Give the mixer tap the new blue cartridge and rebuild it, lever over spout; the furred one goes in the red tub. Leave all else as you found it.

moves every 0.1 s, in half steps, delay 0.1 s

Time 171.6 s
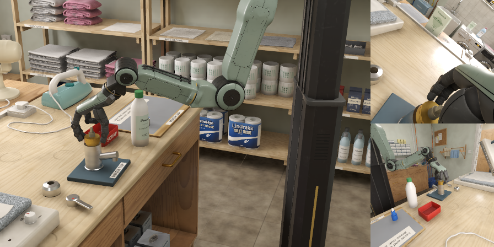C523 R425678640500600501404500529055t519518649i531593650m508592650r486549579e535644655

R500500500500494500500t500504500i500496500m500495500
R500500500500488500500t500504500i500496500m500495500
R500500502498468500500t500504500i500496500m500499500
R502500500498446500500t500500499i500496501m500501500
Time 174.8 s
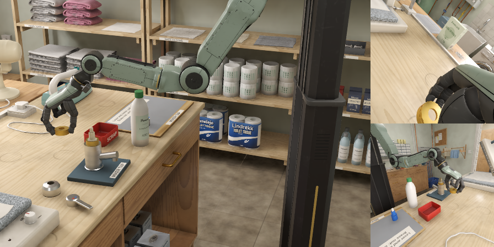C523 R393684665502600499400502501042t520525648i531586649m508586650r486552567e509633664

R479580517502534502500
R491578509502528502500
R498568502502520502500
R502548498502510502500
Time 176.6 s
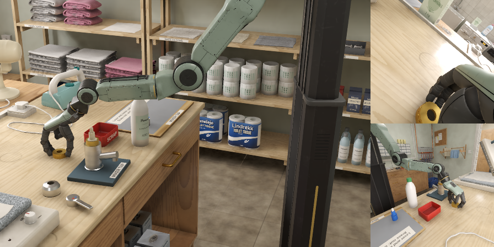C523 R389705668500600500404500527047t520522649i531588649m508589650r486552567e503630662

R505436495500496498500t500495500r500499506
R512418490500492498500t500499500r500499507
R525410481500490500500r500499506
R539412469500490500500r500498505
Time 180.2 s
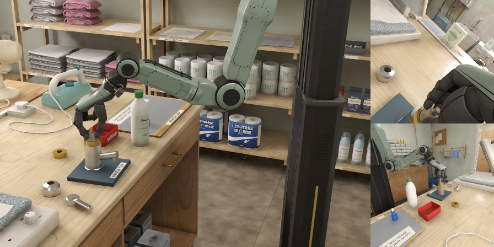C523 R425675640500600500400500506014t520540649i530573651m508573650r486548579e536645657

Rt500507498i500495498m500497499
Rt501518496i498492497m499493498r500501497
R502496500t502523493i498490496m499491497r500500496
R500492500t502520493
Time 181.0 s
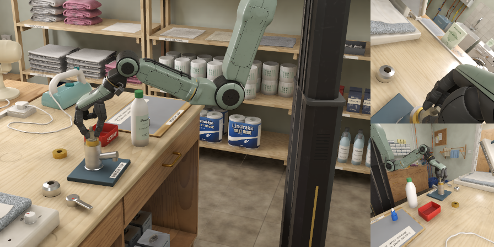C523 R425674640500600500400500506009t519543649i531570650m508572650r486548574e536645657

R500462500r500501497
R500456500r500501497
R500456500
R502462500t503526490r500501498
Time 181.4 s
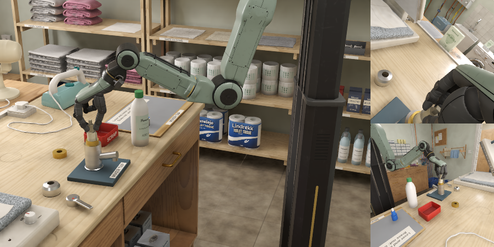C523 R425667640500600500400500506008t519544648i532570650m508572649r486550570e533644656

R502486500
R500500500r500501498
hold
hold
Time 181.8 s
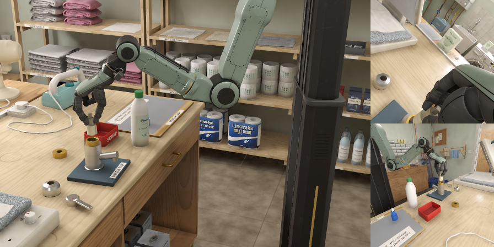C523 R425662640500600500400500506008t519543648i532570650m508572649r486551568e531643656

R499500524500514500500
R497500546500528500500
R496500554500534500500
R496502556502534500500
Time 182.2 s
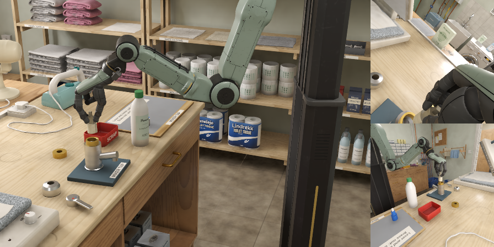C523 R425662645500600500401500517008t519543648i532570650m508572649r486551567e531643656

R496502554502534500500
R498504554502534500500
R498508554502534498500
R497512552502534498500
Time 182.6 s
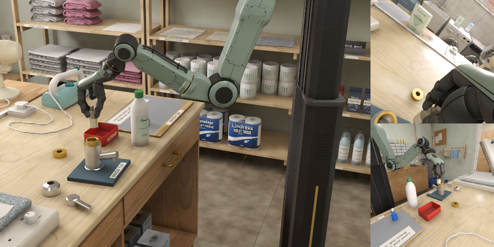C523 R424663657500600500409500542008t519543648i532570650m508572649r486551567e530643657

R497514552502534500500
R497516552502534500500
R497516550502534500500
R497518550502534500500
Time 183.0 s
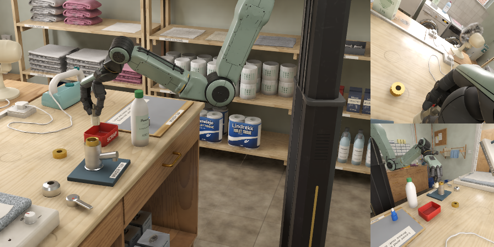C523 R423666669500600501424500564008t519543648i532570650m508572649r486551567e528642658

R497520550502534500500
R497522550502534500500
R497522550502534502500
R497520550502534502500
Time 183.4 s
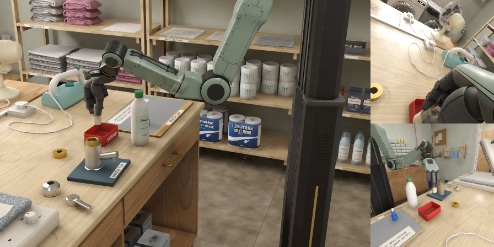C523 R422671681501600501443499582008t519543648i532570650m508572649r486551567e524641660

R499520548502534500500
R499520548502534500500
R497520550502534500500
R497522550502534500500
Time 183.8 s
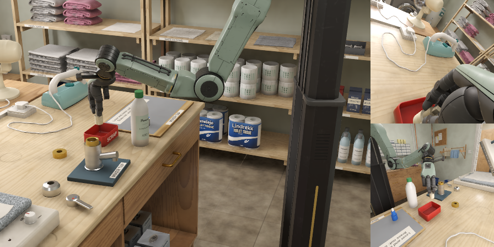C523 R422675692500600502467498594008t519543648i532570650m508572649r486551567e520639662

R495520546502532500500
R498518540502528500500
R499510524500516500500
R499502508500506500500
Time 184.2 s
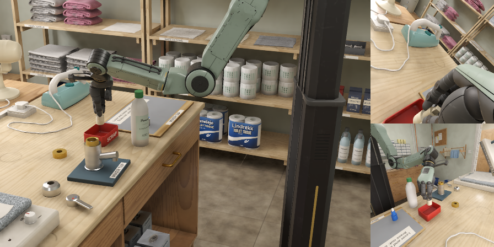C523 R421680702501600503491497600008t519543648i532570650m508572649r486551567e513636664

hold
R502500498
hold
hold
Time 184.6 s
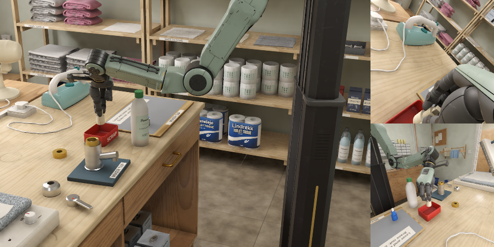C523 R421681703501600503494497600008t519543648i532570650m508572649r486551567e512635665

R500530498t504526489
R503560496
R503564496500500502500
R500552498
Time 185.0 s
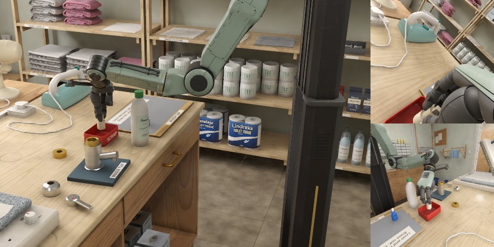C523 R422687703501600503494497600008t519544648i532570650m508572649r486551567e513636665

R500536500
R500520500
hold
hold
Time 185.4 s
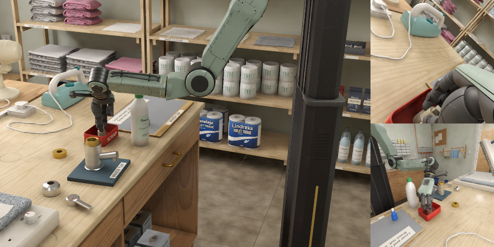C523 R421696703500600503494497600008t519543648i532569650m508572649r486551567e513636664

Rt503520493i497489496m500490496
R498500500t501507498i499496499m500497499
R498498500t500499500i500501500m500501500
hold
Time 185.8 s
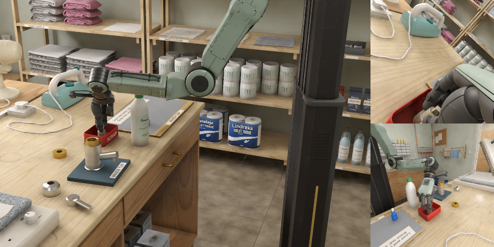C523 R421696703500600503494497600010t519542648i532570650m508572649r486551567e513636664

R500496500i500501500m500501500
R500492500t500500499
R500480500t500498500i500503500m500503500
R500462500500498500500t500492500i500508499m500507500r500499504
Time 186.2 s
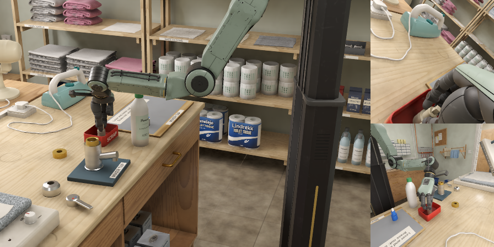C523 R421694703500600503494497600013t519541648i532572650m508574650r486551567e513636664

R500438500500488500500t500488500i499512499m500511500r500499506
R500418500500476500500t500488500i499511500m500511500r500499507
R502408500500468498500t500491500i499508500m500509500r500499507
R502404500500466498500m500504500r500499506
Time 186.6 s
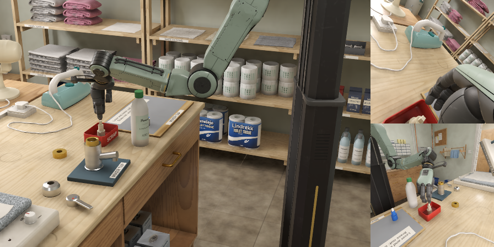C523 R421679703499600503481497598038t519528648i531585650m508586650r486550574e516637665

R500400500498464498500i500502500m501500500r500499504
R502402502498464498500m500499500
R507404507500464500500
R516408514500464500500r500500501
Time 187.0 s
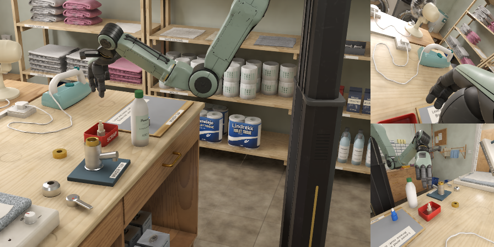C523 R422657703500600502455498589044t519525648i531587650m508588650r486549579e517638666

R536424529498464498500
R558446547498464498500
R571472557498464498500
R576492561498466500500
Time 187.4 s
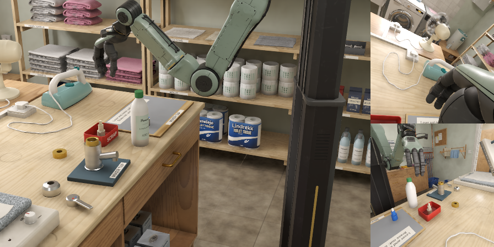C523 R431642711500600502432498573044t519525648i531587650m508588650r486549580e519638671

R578500564500466500500
R578502564500464498500
R578510562500464498500
R574520559498464498500
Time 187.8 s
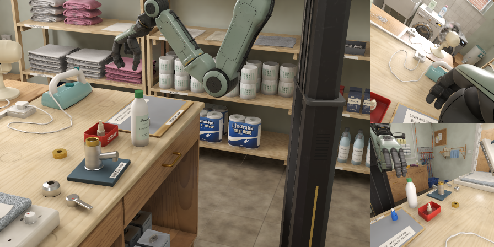C523 R449642725499600501414499551044t519525648i531587650m508588650r486549580e531642678

R560546547498464498500
R542572534500464500500
R521590519500466500500
R507598507500466500500
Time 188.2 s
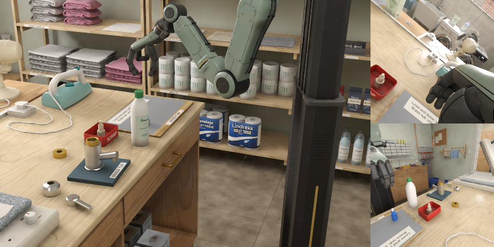C523 R460654734499600501403499525044t519525648i531587650m508588650r486549580e541644680

R500600500500464500500
R500596500500466500500
R500582500500472500500
R502562500500478500500
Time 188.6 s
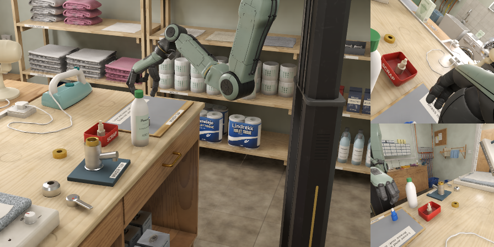C523 R461676734500600500400500499044t519525648i531587650m508588650r486549580e545645679

R502534500502488500500
R500508498502496500500
hold
hold
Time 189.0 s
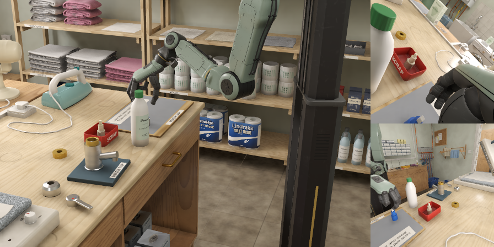C523 R461682734500600500400500491044t519525648i531587650m508588650r486549580e546645679

R500512500500502500500i500499500m500499500
R502526498498504500500t501504500i500496500m500496500
R505534497498504500500m500496500
R503536496500504500500i500496500m500496500
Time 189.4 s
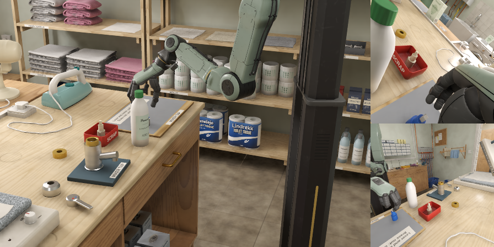C523 R461686734500600499400500493039t519527648i531585650m508586650r486549580e546645678

R503536496t500503500i500496500m500496500
R500530498i500496500m500496500
R500522500t500502500i500496500m500496500
R500512500t500503500i500496500m500496500
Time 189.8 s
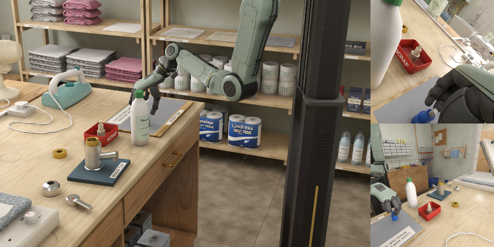C523 R462693734500600500400500494031t520530648i531580650m508581650r486549580e548646676

R500506500i500496500m500496500
Rt500503500i500496500m500496500
Rt500503500i500496500m500496500
Rt500503500i500496500m500496500
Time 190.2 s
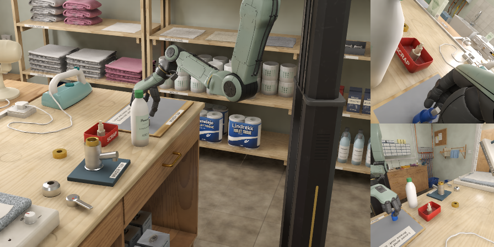C523 R462695734500600500400500494023t520533648i531575650m508576650r486549580e548646676

Rt500503500i500496500m500496500
Rt500503500i500495500m500496500
Rt500504500i500495500m500496500
Ri500495500m500496500
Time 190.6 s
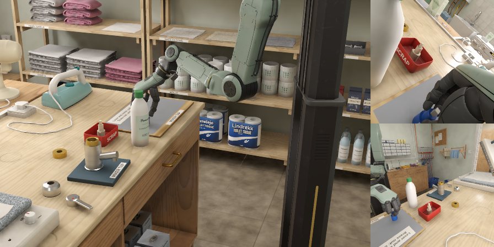C523 R462695734500600500400500494015t520537648i531570650m508571650r486549580e548646676

Rt500499500i499500500m501498500
R500498500t500509498i499496498m500497498r500500499
R500484500t502519494i498492496m500493496r500500496
R500466500t502526491i498488495m499490494
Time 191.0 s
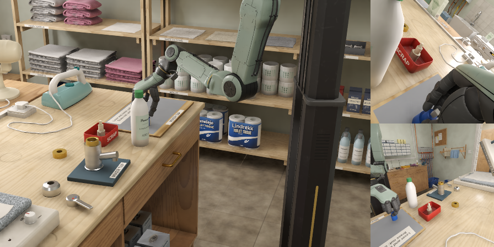C523 R462694734500600500400500494012t520538648i531568650m508569650r486549579e548646676

R500438500m499489495r500500496
R496416497r500500497
R479408491500498500500t503523492r500500497
R458414480i497488496r500501497
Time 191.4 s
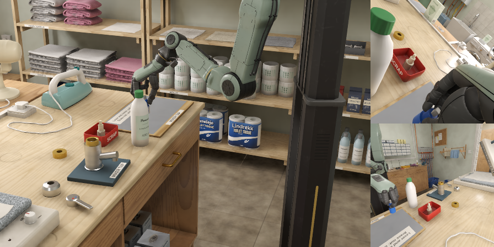C523 R461679733500600500400500494010t519540648i531567649m508569649r486549574e546645678

R432434468
R413456457498498498500r500501497
R406470452500496500500
R406478452r500501497
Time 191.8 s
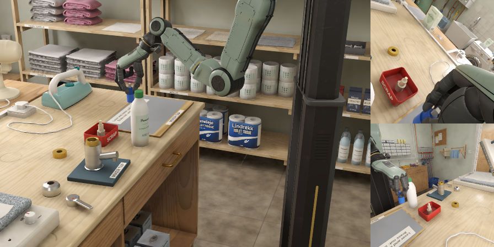C523 R445666725501600500400501492010t519540648i531567650m508569649r486550571e537643682

R406480452500498502500
R406480450
R416482439500498502500
R430486425
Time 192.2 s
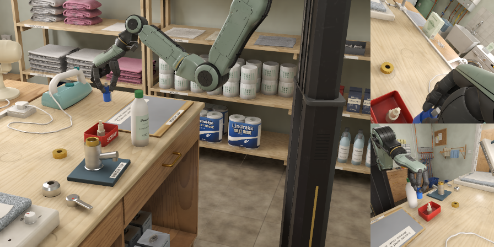C523 R424662714501600500400501491010t519540648i531567650m508569649r486551568e524638683

R459492409500498502500
R487498397
R505502394500498502500
R513504393500496502500
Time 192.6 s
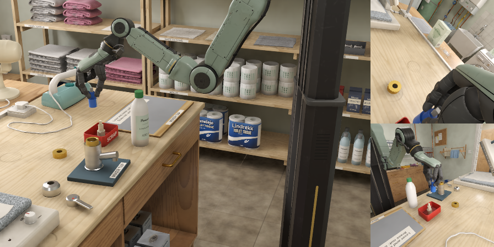C523 R416660693500600500401500489010t519540648i531567650m508569649r486551568e519638677

R517506393
R517506395498498500500
R515506393498498500500
R515506393498496500500
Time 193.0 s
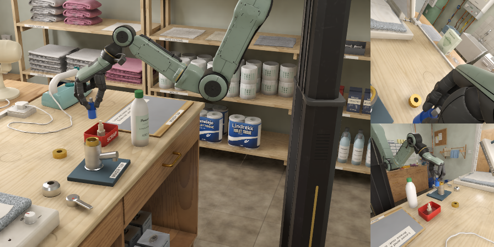C523 R420662669500600500401500488010t519540648i531567650m508569649r486551568e525641667

R517506393
R517506399500498500500
R514504415500498500500
R509504437
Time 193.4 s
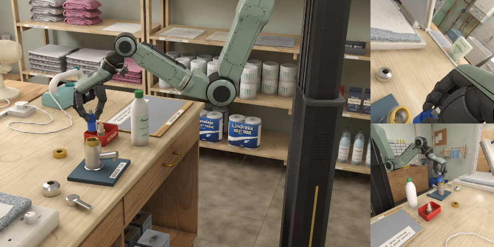C523 R424663647500600501401500486010t519540648i531567650m508569649r486551568e530643660

R505502466
R501500490
hold
hold
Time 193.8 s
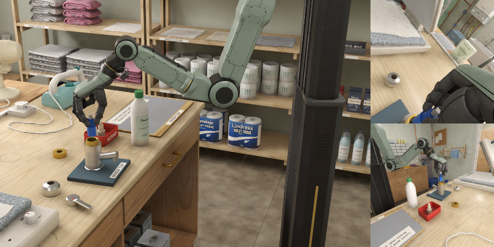C523 R425663640500600500401500485010t519540648i531567650m508569649r486551568e531643658

hold
R500506500498504502500
R500514500495508503500
R502518500
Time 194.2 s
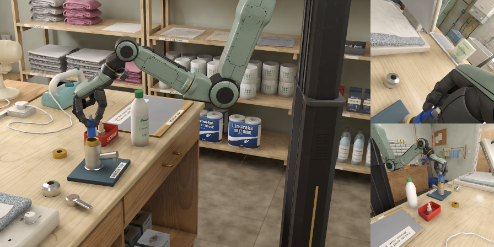C523 R424664640499600499401499487010t519540648i531567650m508569649r486551568e531643658

R502518500
R500518500
R500520500
R500522500
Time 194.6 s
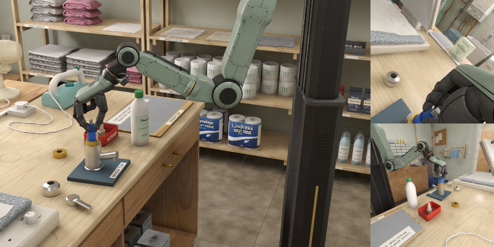C523 R424668640498600498401498489010t519540648i531567650m508569649r486551568e534644658

R502526500500502500500
R502530500
R500532500500500500500
R500530500
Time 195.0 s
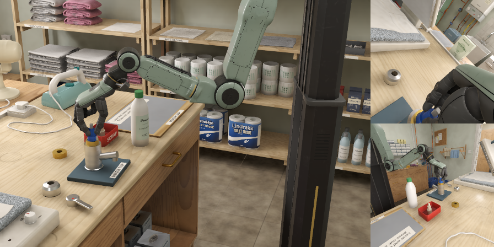C523 R425672640498600498401497490009t519540648i531567650m508569649r486551568e536645658

R502526500
R500522500
R500522500
hold
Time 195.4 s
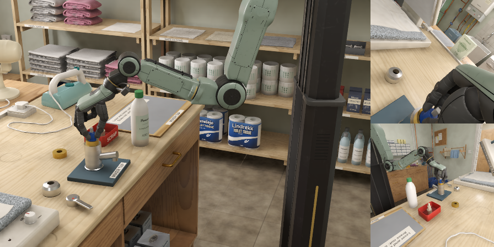C523 R424675640497600498401497489009t519540648i530567650m508568649r486551568e537645658

hold
hold
R500510500t501512497i499494498m500495498
R500502500500500500500t500501500i500501500m500500501
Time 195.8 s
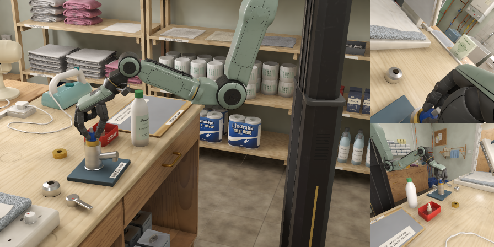C523 R425675640497600498401497489009t519540648i531567650m508569649r486551568e537645658

R500500500t500499500m500501500
R500500500i500501500
R500498500t500500499
R500494500t500499500i500501500m500501500
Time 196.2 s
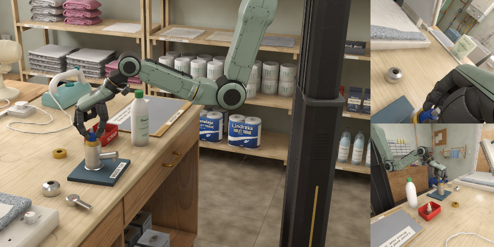C523 R424675640497600498401497489013t519537648i531569650m508570650r486551568e537645658

R500482500t500496500i500505500m500505500r500500501
R498468502t500491500i500513499m500511499r500498505
R489454508500502500500t500489501i500515500m500513500r500498507
R477446519500504498500t500489500i500513500m500512500r500498508
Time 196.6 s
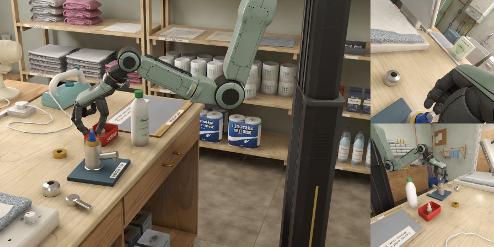C523 R424670640497600498401496490028t519531648i531578649m508579649r486549571e536645658

R454460538500506498500t500489500i500511500m500511500r500499506
R434486553500506498500t500489500i500510500m500510500r500500504
R427510558500506498500t500489500i500511500m500511500
R429528554500508498500t500489500i500510500m500511500
